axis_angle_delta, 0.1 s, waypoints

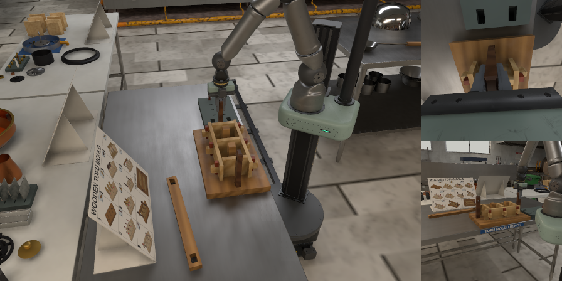R 241 -333 156, 0 0 -100, -59 81 0, 18. Base. Camera 1421 211 969, -71 -36 -61, -45 90 -1

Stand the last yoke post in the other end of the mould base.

position: 0.0 0.0 -0.3; gripper: 0.0
base: 0.0 0.0 0.0
